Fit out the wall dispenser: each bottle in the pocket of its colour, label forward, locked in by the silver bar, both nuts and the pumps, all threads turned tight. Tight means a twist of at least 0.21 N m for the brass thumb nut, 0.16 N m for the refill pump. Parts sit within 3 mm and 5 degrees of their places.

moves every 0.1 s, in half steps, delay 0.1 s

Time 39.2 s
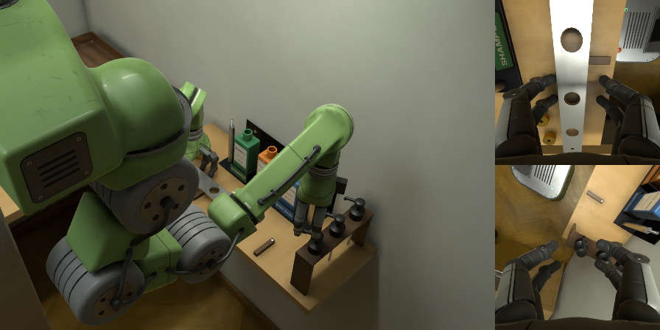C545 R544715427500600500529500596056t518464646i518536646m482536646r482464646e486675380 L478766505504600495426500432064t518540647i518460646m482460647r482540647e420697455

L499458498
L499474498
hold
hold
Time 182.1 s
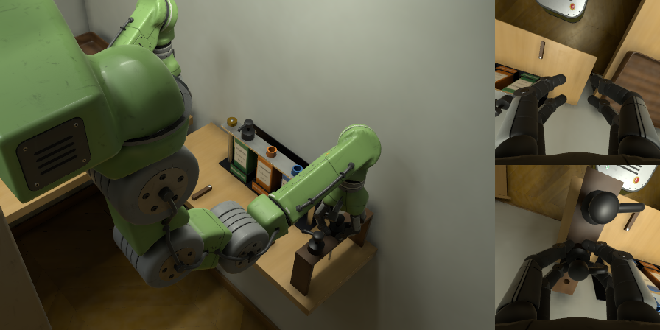C545 R562737440500600500411500546009t519489646i518514646m482514646r482487646e503686392 L458715519500600500412500548035t519526646i518475647m482475647r482525646e418681459

R499460498
R499446498
R497438497
R497420497
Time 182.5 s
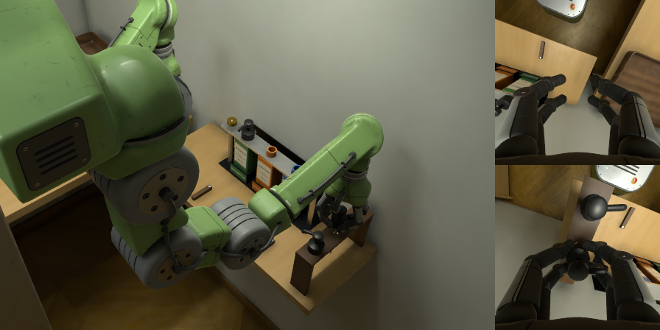C545 R562729440500600501411500546009t519489646i518514646m482514646r482487646e503684393 L458715519500600500412500548035t519526646i518475647m482475647r482525646e418681459

R499404498t499518491i500474486m500473486r500527486
R500410500t499520489i500471484m500470484r500530483e509434508
R495428504500498500500t499522488i500468482m500467482r500533481e502432506
R484446522500486500500e498440513
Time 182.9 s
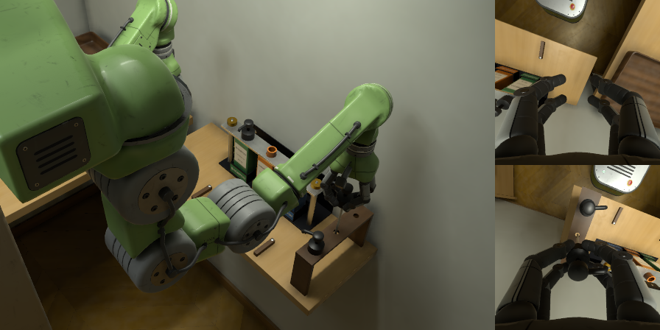C545 R562710440500600501411500546009t519489646i518514645m482514646r482487646e505674394 L458715519500600500412500548035t519526646i518475647m482475647r482525646e418681459

R470460545498472501500e494450521
R456466568497456500500e492458534
R446468584500446500500e492466542
R442472591500442500500
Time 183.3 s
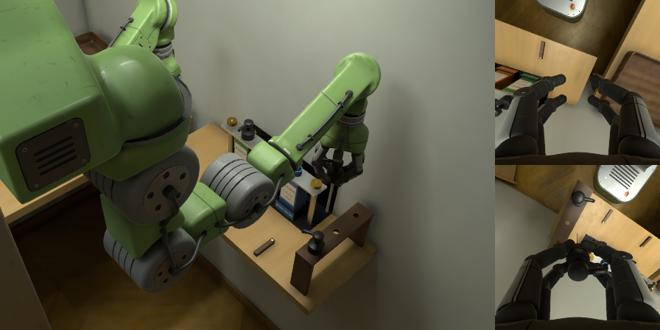C545 R555702451500600500403501522008t520489645i518514645m482513646r482487646e503662398 L458715519500600500412500548035t519526646i518475647m482475647r482525646e418681459

R441474594500442500500
R440476592502442499500
R442478591503440500500
R442482591501440502500
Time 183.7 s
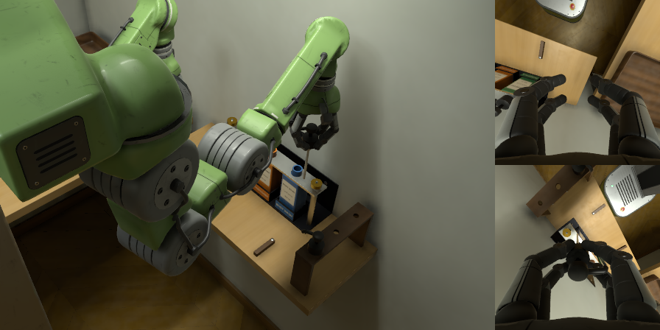C545 R543697472501600500402501479008t520489645i518514645m482513646r482487646e501656409 L458715519500600500412500548035t519526646i518475647m482475647r482525646e418681459

R443484590501442502500
R449490582503448500500
R457496567502458499500
R468500549502468499500
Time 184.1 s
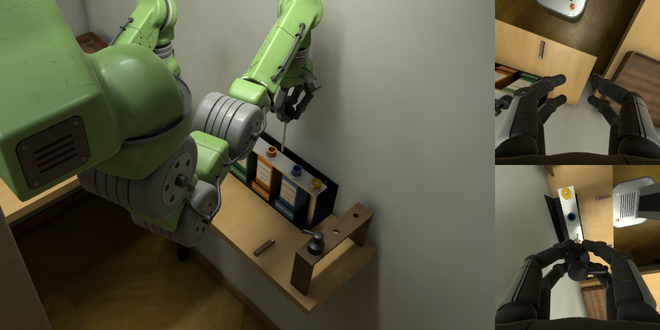C545 R532694491500600499419500442008t520489645i518513645m482513646r482487646e499649422 L458715519500600500412500548035t519526646i518475647m482475647r482525646e418681459

R478504533503478500500
R488510516503486500500
R494514505t498521488i501469482m501468481r501533481
R499516498501498502500i501469482m501468481r501533481
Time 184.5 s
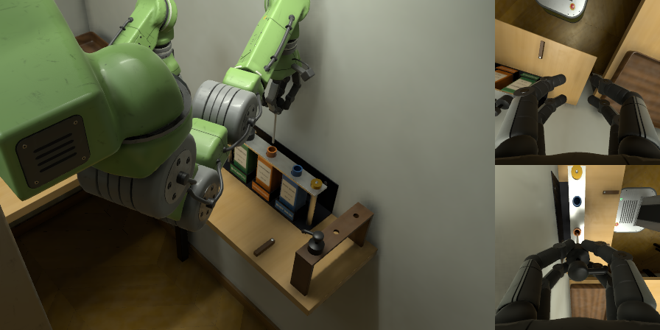C545 R527696498501600500429500430008t520489645i518513645m482513646r482487646e497647428 L458715519500600500412500548035t519526646i518475647m482475647r482525646e417681459

R500516497i501469483m501467482r501533481
R500510497i501469483m501467482r501532481
R500504497502500499500t498521489i501469482m501467481r501532481
Ri501469482m501467481r501532481
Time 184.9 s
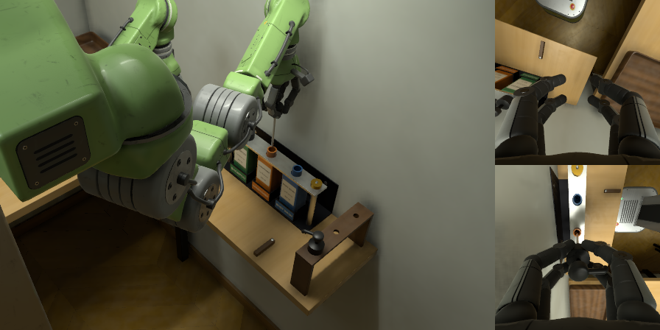C545 R527699498500600500429500430008t519489645i518514645m482514646r482488646e497649428 L458715519500600500412500548035t519526646i518475647m482475647r482525646e417681459

Rt498516492i502476488m502475487r502525487
Rt498514493i502478489m502476488r502523488
Ri502478489m502476488r502523488
Ri502478489m502476488r502524488
Ri502478490m502476489r502524489
R500498494t499516493i502478490m502476489r502524489
Ri502478490m502476489r502524488
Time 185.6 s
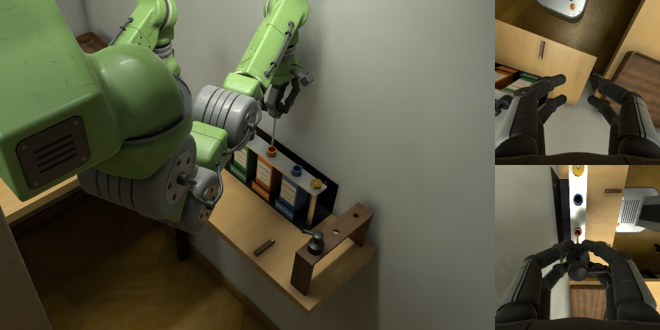C545 R527699498501600500429501429009t519488646i518514645m482514646r482487646e497650428 L458715519500600500412500548035t519526646i518475647m482475647r482525646e418681459

Ri502478489m502476488r502524488
Ri502478490m502476489r502524488
Ri502478490m502476489r502524488
Ri502478490m502476489r502524488
R500506497498498501500i502478489m502476488r502524488
R502522499498494501500i502478489m502476488r502524488
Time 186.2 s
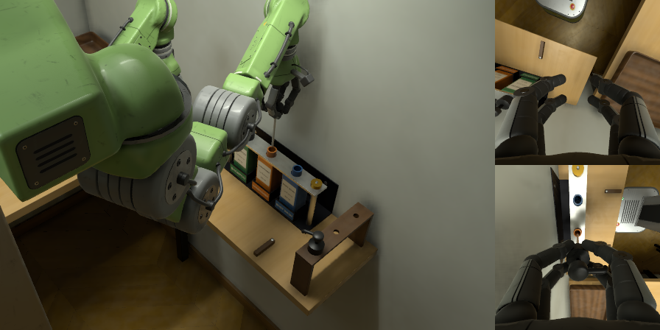C545 R527699498501600500429501429009t519488646i518514646m482514646r482487646e497650427 L458715519500600500412500548035t519526646i518475647m482475647r482525646e417681459

R503536497500492500500i502478489m502476488r502524488
R500544497i502478489m502476488r502524487
R499556496i502478490m502476489r502524488
R499574496i502478489m502476488r502524488
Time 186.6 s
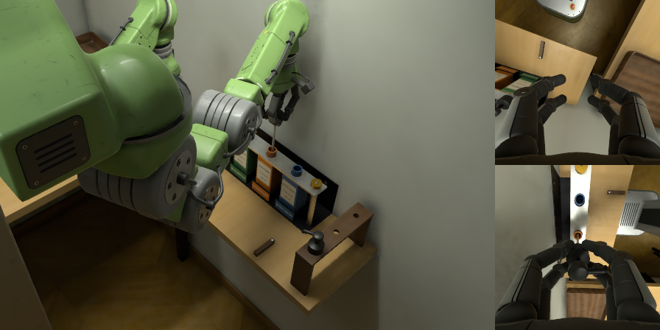C545 R528706498500600499432500427009t519488646i518514646m482514646r482487646e497653428 L458715519500600500412500548035t519526646i518475647m482475647r482525646e418681459

R499576496i502478489m502476488r502524488
R500562497t498518491i502475487m502473486r502527486
R500544497t498520489i502472484m502470483r502530483
R500528497t498521489i502470484m502468482r502531482
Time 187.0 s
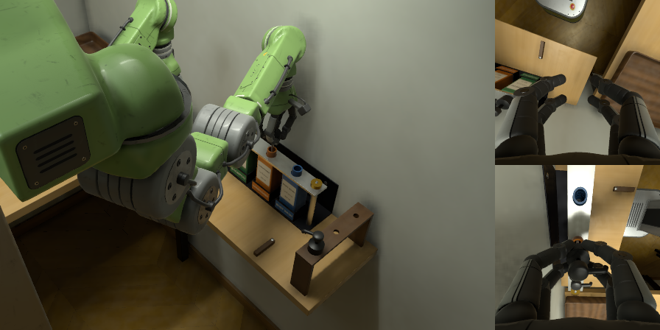C545 R528721498500600499432499427009t519489646i518514646m482514646r482487646e497660427 L458715519500600500412500548035t519526646i518475647m482475647r482525646e418681459

R499520496t499522488i502469483m502467481r502533481
R499518496i502469483m502467481r502533481
R499514496i502469483m502467481r502532481
R500504497i502469483m502467481r502532481
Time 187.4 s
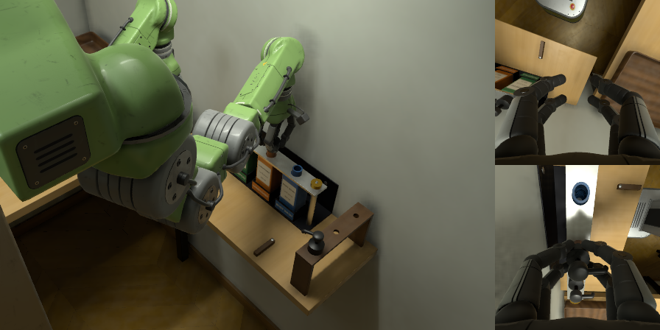C545 R528727498500600500432500427009t519489646i518514645m482514646r482488646e497663427 L458715519500600500412500548035t519526646i518475647m482475647r482525646e417681459

Ri502469483m502467481r502532481
Ri502469483m502467481r502532481
Ri502469483m502467481r502532481
Ri502469483m502467481r502533481
Ri502469483m502467481r502533481
R500502497i502469483m502467481r502532481
R500508497i502469483m502467481r502532481
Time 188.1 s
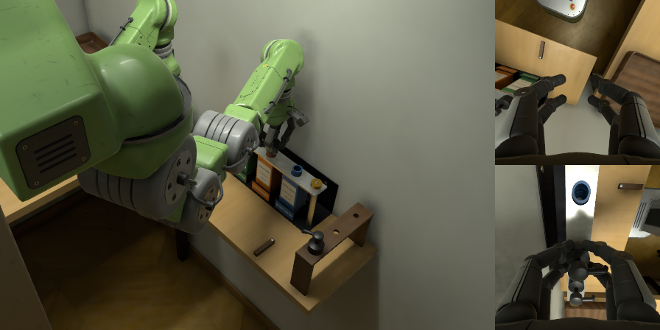C545 R528728498500600500432500427009t519489645i518514645m482514646r482488646e497663427 L458715519500600500412500548035t519526646i518475647m482475647r482525646e417681459

R500512497i502469483m502467481r502532481
R500512497i502469483m502467481r502533481
R500512497i502469483m502467481r502533481
R499512496i502469483m502467481r502533481
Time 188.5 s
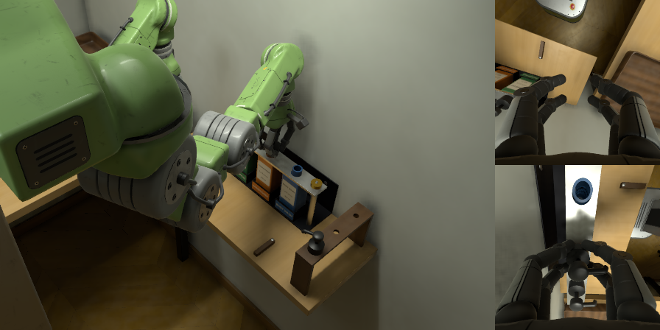C545 R528731498500600500432500427009t519489645i518514645m482514646r482488646e497664427 L458715519500600500412500548035t519526646i518475647m482475647r482525646e417681459

R499508496i502469483m502467481r502533481
Rt498522488i502470483m502467480r502532480
Ri502470484m502467481r502532481
Ri502469483m502467481r502532481
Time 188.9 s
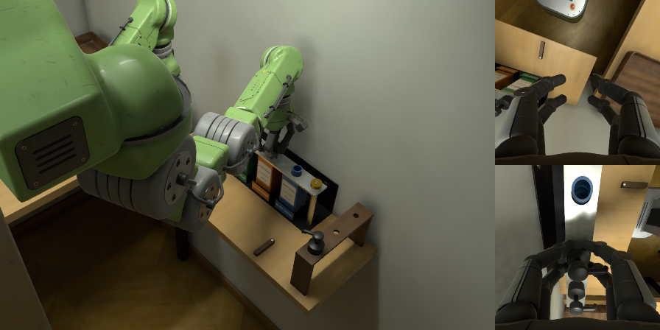C545 R528732498500600500432500427009t519489645i518514645m482514646r482488646e497664427 L458715519500600500412500548035t519526646i518475647m482475647r482525646e418681459

Ri502469483m502467481r502532481
R500502497500510500500i502470483m502467481r502532481
R499502496500528500500i502470483m502467481r502532481
R499502496500558500500i503470484m502467481r502532481
R500502497500592500500i503469483m502467481r502532481
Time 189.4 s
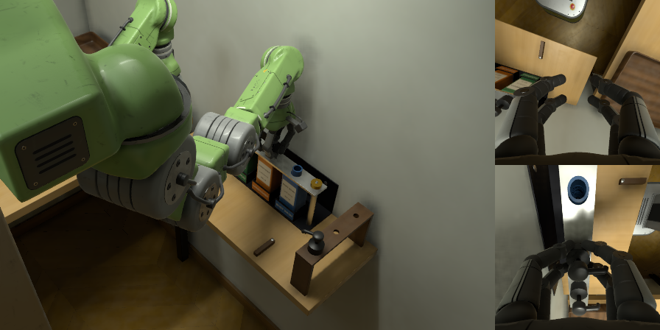C545 R528732498500600500426500433009t519489645i518514645m482514646r482488646e497665427 L458715519500600500412500548035t519526646i518475647m482475647r482525646e418681459

R500502497500614500500i503470483m503467481r502532481
R500502497500620500500i503470484m503467481r503532481
R499502496500620500500i503470484m503467481r503532481
R499502496500620500500i503470484m503467481r503532481
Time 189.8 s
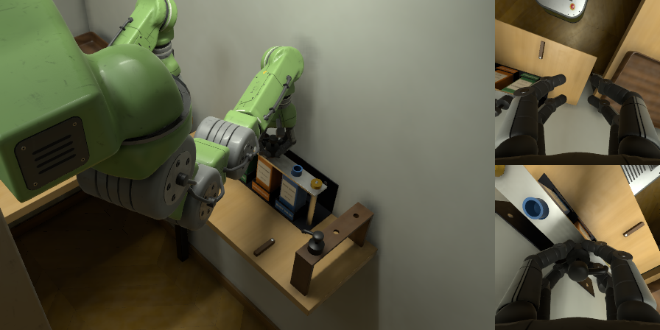C545 R528732498500600500400500503009t519489645i518514645m482514646r482488646e497667427 L458715519500600500412500548035t519526646i518475647m482475647r482525646e418681459

R499502496500620500500i503469483m503467481r503532481
R499502496500622500500i503470483m503467481r503532481
R499502496500622500500i503469483m503467481r503532481
R500500497502620499500i503470483m503467481r503532481
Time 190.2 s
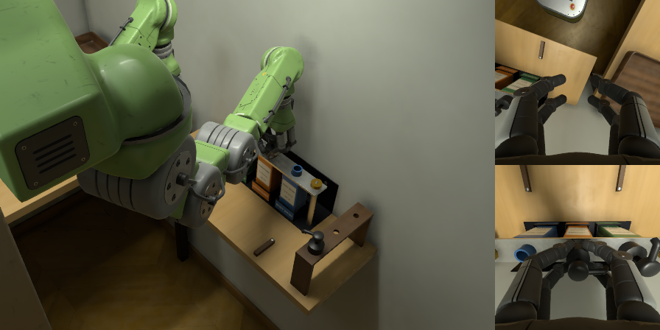C545 R528732498500600500439500579009t519489645i518514645m482514646r482488646e497670427 L458715519500600500412500548035t519526646i518475647m482475647r482525646e418681459

R499500498502620499500i503470484m503467481r503532481
R499500498500622500500i503470484m503467481r503532481
R500500497500596500500i503470483m503467481r503532481
R500500497500546500500i503469483m503467481r503532481
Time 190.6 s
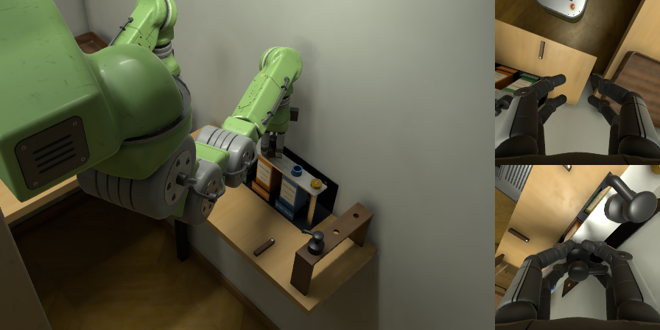C545 R527732498500600500523500597009t519489645i518514645m482514646r482488646e497672427 L458715519500600500412500548035t519526646i518475647m482475647r482525646e418681459

Ri503470484m503467481r503532481
Ri503470484m503467481r503532481
Ri503470484m503467481r503532481
Rt499511495i502484493m502482492r502517492
Rt500499500i500499500m500499500r500501500
Ri500501500m500501500r500499500
Rt500499500i500501500m500501500r500499500
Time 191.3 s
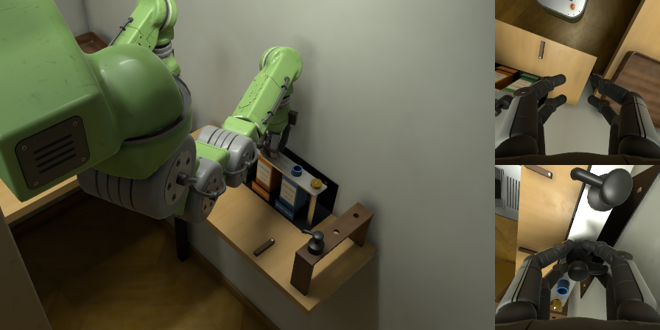C545 R527732498500600500542500591012t519487646i518515646m482515646r482486646e497672427 L458715519500600500412500548035t519526646i518475647m482475647r482525646e418681459

Rt500499500i500502500m500502500r500499500
Rt500498500i500502500m500502500r500498500
Rt499490500i500510500m500509500r500491500
Rt499482500i500518500m500517500r500483500
Rt499482500m500515500r500484500
Rt500491500i500508500m500508500r500490500
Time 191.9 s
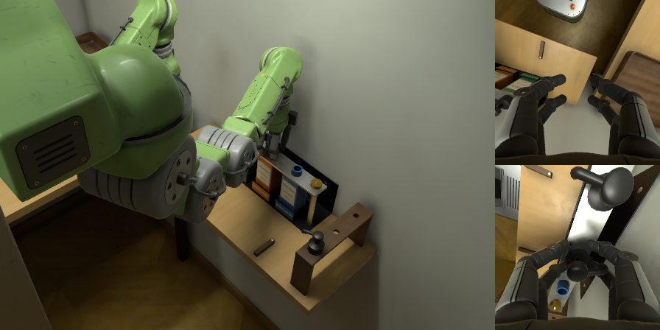C545 R527733498500600500542500591030t519477646i518524646m482523646r482478646e497672427 L458715519500600500412500548035t519526646i518475647m482475647r482525646e418681459

Rr500497500
hold
R502496499500496500500t500501500
R503492503500488500500
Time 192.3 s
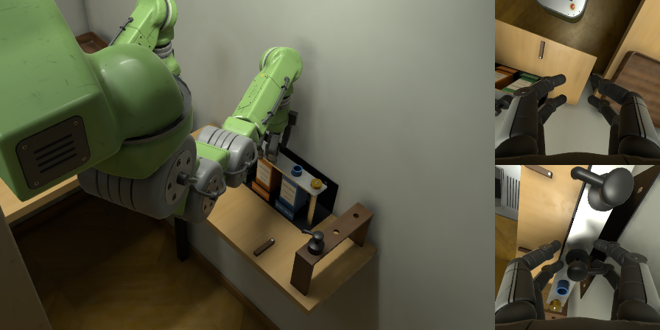C545 R527733498500600500542500591048t519468646i518532646m482532646r482468646e497672427 L458715519500600500412500548035t519526646i518475647m482475647r482525646e418681459

R503490503500462500500
R500494500500424500500
R500498497500396500500
R499500496500386500500
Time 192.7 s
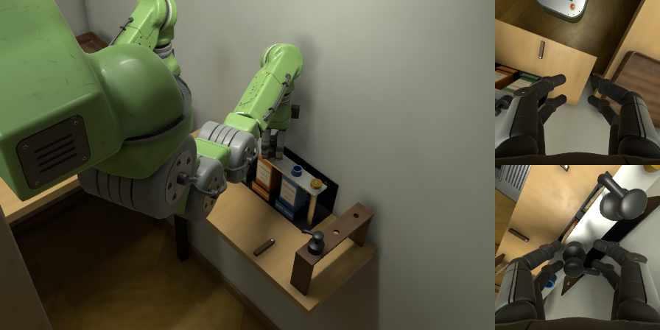C545 R528731499501600500503500600047t519469646i518532646m482532646r482469646e497670428 L458715519500600500412500548035t519526646i518475647m482475647r482525646e418681459

R500498497500386500500
R500498497498386501500
R500498497498386501500e504480505
R500498497500386500500
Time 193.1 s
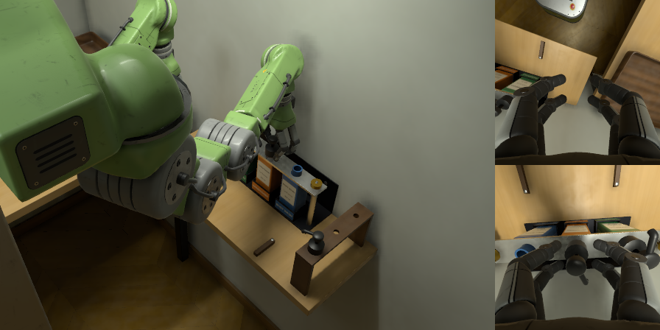C545 R528731499500600500427500568047t519469646i518532646m482532646r482469646e498669428 L458715519500600500412500548035t519526646i518475647m482475647r482525646e418681459

R499498496500386500500
R499498496500386500500
R499498496500386500500
R499498496500386500500
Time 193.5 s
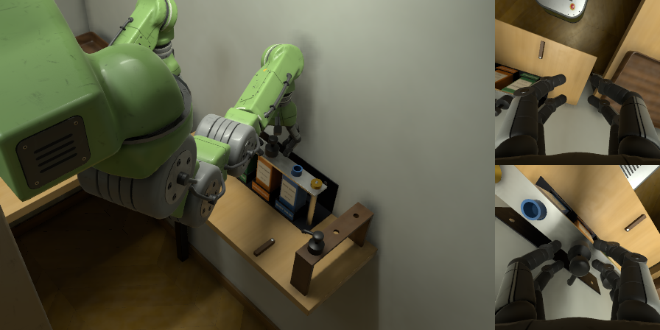C545 R528731499500600500400500490047t519469646i518532646m482532646r482469646e498666428 L458715519500600500412500548035t519526646i518475647m482475647r482525646e417681459

R500498497500386500500e503480503
R500500497500386500500
R498500494501408502500
R495506491500446500500
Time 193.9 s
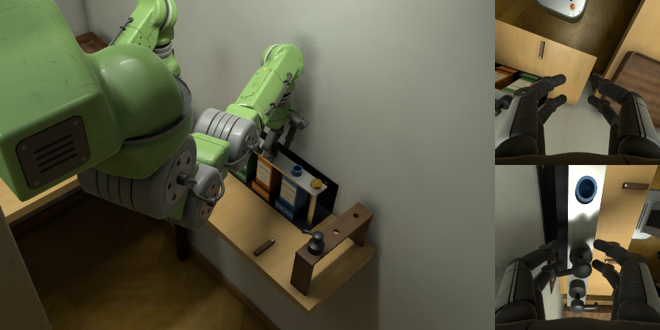C545 R528732499500600500440500420047t519469646i518532646m482532646r482469646e498663428 L458715519500600500412500548035t519526646i518475647m482475647r482525646e417681459

R498506491500476500500
hold
hold
hold
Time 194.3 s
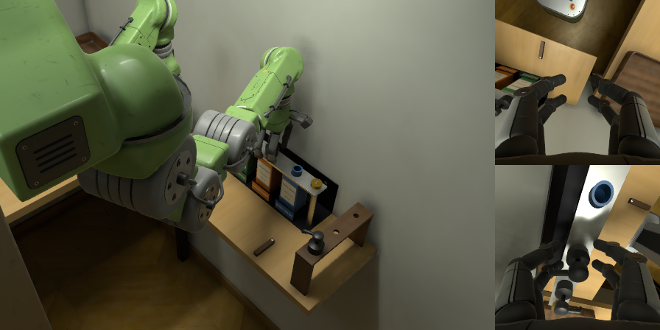C545 R528733498500600500455500411047t519469646i518532646m482532646r482469646e497663427 L458715519500600500412500548035t519526646i518475647m482475647r482525646e417681459

Rt500504500i500496500m500495500r500504500
hold
Rt500504500m500495500r500504500
Rt500504500i500496500m500495500r500504500
Rt500504500m500495500r500504500
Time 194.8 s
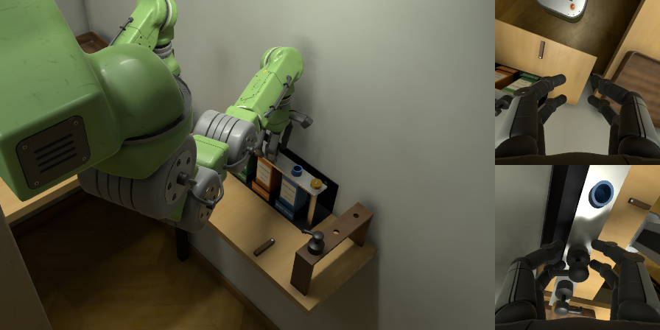C545 R528733498500600500454500411040t519473646i518528646m482527646r482472646e497663427 L458715519500600500412500548035t519526646i518475647m482475647r482525646e418681459

Rt500504500i500496500m500495500r500504500
Rt500504500i500496500m500495500r500504500
Rt500504500m500495500r500504500
Rt500504500i500496500m500495500r500504500
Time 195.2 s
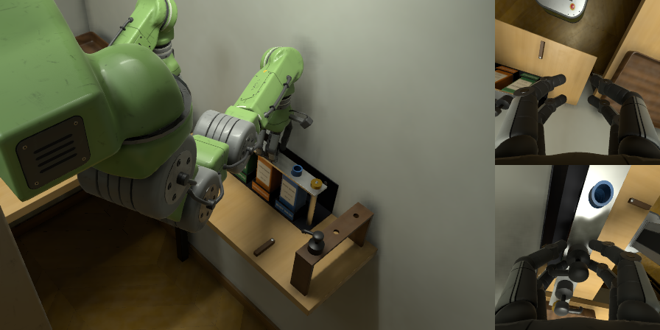C545 R528733498500600500454500411030t519478646i518524646m482521646r482477646e497663427 L458715519500600500412500548035t519526646i518475647m482475647r482525646e417681459

Rt500504500m500495500r500504500
Rt500504500i500497500m500495500r500504500
Rt500504500i500497500m500495500r500504500
Rt500504501i500497501m500499500r500504501
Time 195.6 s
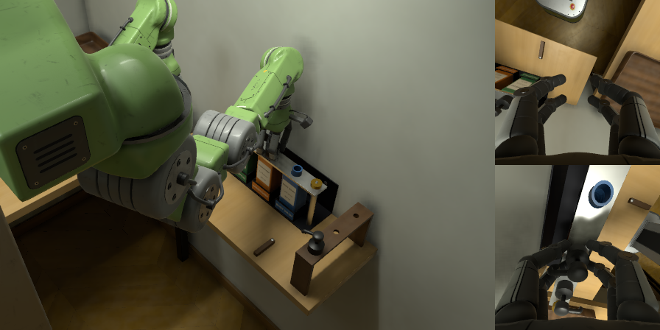C545 R528733498500600500454500411022t519483646i518521646m482517647r482481646e497663427 L458715519500600500412500548035t519526646i518475647m482475647r482525646e417681459

Rt500504501i500497501m500501500r500504501
Rt500499500i500496500r500505500
Ri500495500r500506499
Ri500495500r500502499
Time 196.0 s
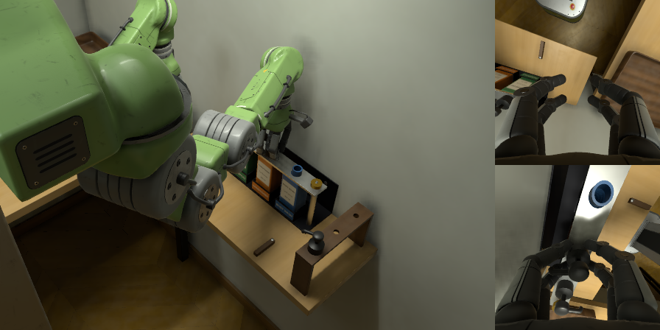C545 R528733498500600500454500411017t519485647i518517647m482518647r482485647e497663427 L458715519500600500412500548035t519526646i518475647m482475647r482525646e418681459

Rt500507498i500493498m500491497r500508497
Rt500517494i500480491m500478491r500521490
Rt500524489i500470483m500467483r500533482
Rt500518492i500475487m500474487r500527486
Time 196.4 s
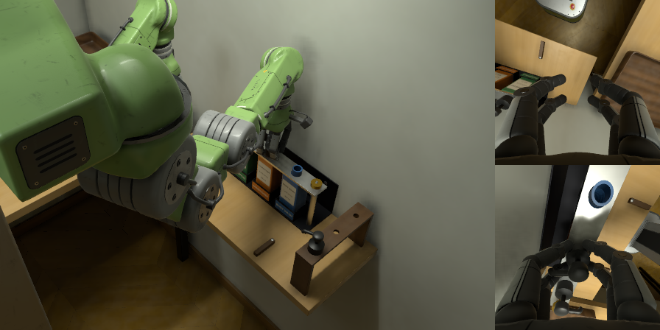C545 R528733498500600500454500411011t519488646i518514646m482515646r482487646e497663427 L458715519500600500412500548035t519526646i518475647m482475647r482525646e418681459

Rt499515493i500477488m500476488r500525487
R499496496500502500500i500478489r500524488
R499496496500508500500t499515493
R500498497502522499500
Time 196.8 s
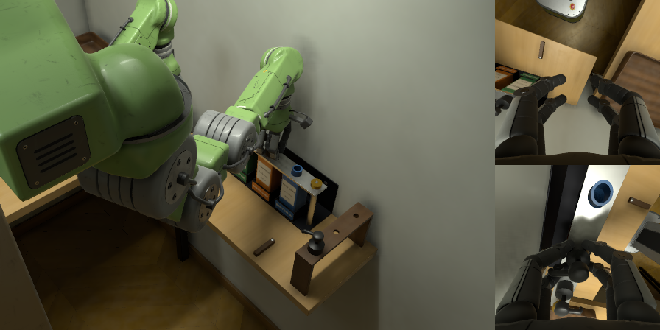C545 R528733498500600499453499412009t519489646i518514646m482514646r482488646e497663427 L458715519500600500412500548035t519526646i518475647m482475647r482525646e417681459

R500496497502540499500
R499496496500564500500
R499498496500588500500
R500498497500604500500
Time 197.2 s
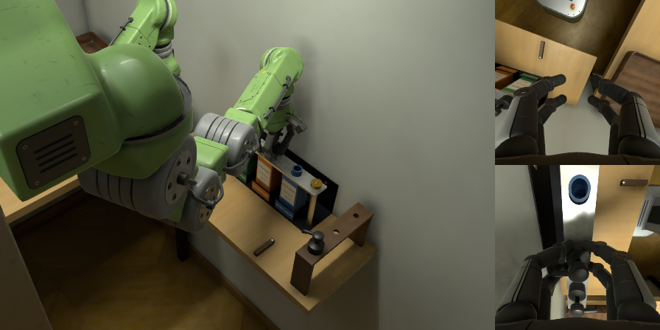C545 R528733498500600500424500435009t520489646i518514646m482514646r482488646e497665427 L458715519500600500412500548035t519526646i518475647m482475647r482525646e417681459

R499498498500608500500t499517491i500475487m500473486r500527485
R499498496500610500500t499520490i500472485m500470484r500530483
R499498496500610500500t499522488i500469482m500467481r500533480
R500498497500610500500
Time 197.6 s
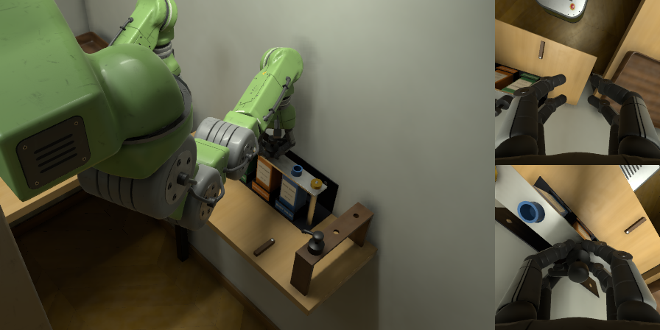C545 R528733498500600500400500509008t520490645i518513646m482514646r482488646e497667427 L458715519500600500412500548035t519526646i518475647m482475647r482525646e417681459

R499496498500610500500
R500496497502610499500
R500496497500608500500
R500496497500610500500
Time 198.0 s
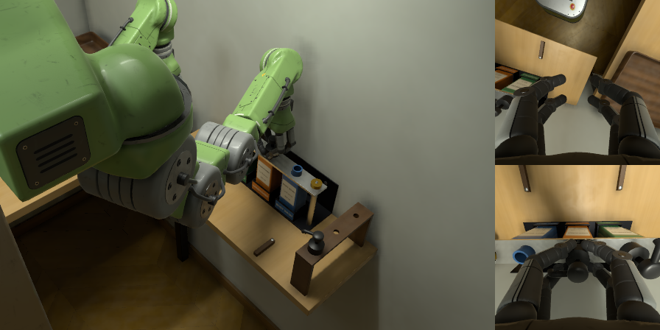C545 R528733498500600500438500579005t520492644i518513645m482514646r482488646e497670427 L458715519500600500412500548035t519526646i518475647m482475647r482525646e418681459

R499496498500610500500
R499496498500610500500
R500496497500610500500
R500496497500586500500
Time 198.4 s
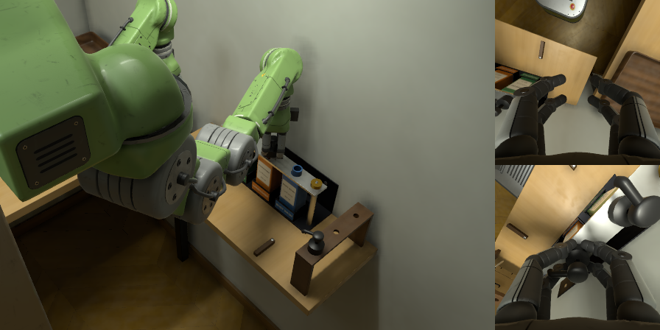C545 R528733498500600499515501599005t520492644i518513645m482514646r482488646e497671427 L458715519500600500412500548035t519526646i518475647m482475647r482525646e418681459

R500496497502542499500
Rt498516491i500473485m500471484r500530483
R500496497501500502500t498513494i500478489m500476488r500526487
Rt498511494i500479490m500477489r500524488
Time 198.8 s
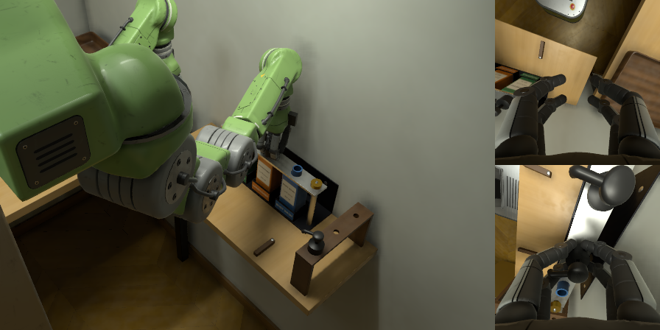C545 R528733498501600500543500590005t520492644i518513645m482514646r482488646e497672427 L458715519500600500412500548035t519526646i518475647m482475647r482525646e417681459

Rt498512494
Rt499509495i500482492m500480491r500521490
Rt499497499i500496497m500495496r500506496
Rt499483502i500512501m500511501r500489500
Rt499479502i500518501m500517501r500483500
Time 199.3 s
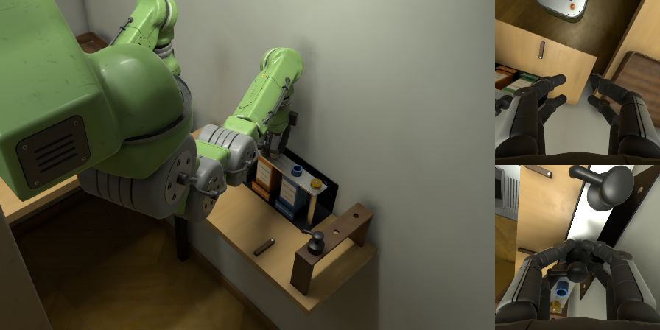C545 R528733498500600500542500591009t520489645i518513645m482514645r482486646e497671427 L458715519500600500412500548035t519526646i518475647m482475647r482525646e417681459

Rt499479502i500520502m500519502r500481501
Rt499489501i500512501m500512501r500487501
Rt499497500i500504500m500504500r500495500
Rt499501500
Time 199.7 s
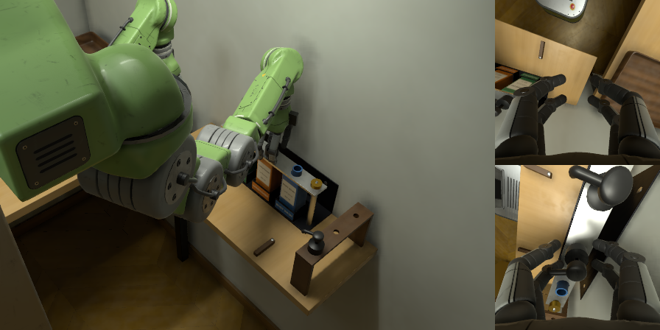C545 R528733498500600500542500591049t519467647i518532647m482532647r482468647e497671427 L458715519500600500412500548035t519526646i518475647m482475647r482525646e417681459

R498496494500496500500r500501500
R498490491500488500500
R498488491500460500500t500501500r500501500
R499492493500420500500
